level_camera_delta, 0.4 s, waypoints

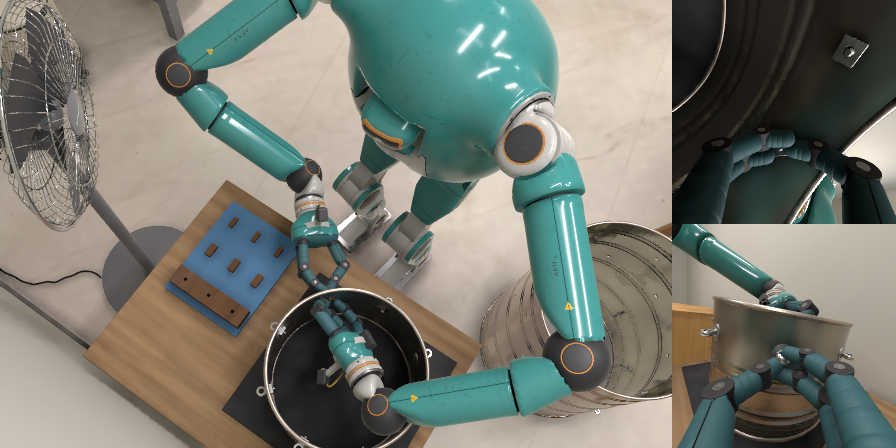R 27 1123 303, 18 -5 -98, -96 -24 -17, 0, tips 0 -9 142, 12 6 146, -12 -3 142. L 27 1118 277, -39 38 84, -59 -80 9, 0, tips 0 10 130, 12 1 127, -12 -17 132. Base. Camera 1253, 4 93 36, 100 -4 0

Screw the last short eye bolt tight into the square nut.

R506497500512499447500t500516491i500476487m500490495 L500501502500500500499t500484489i500506496m500520488 B500500500
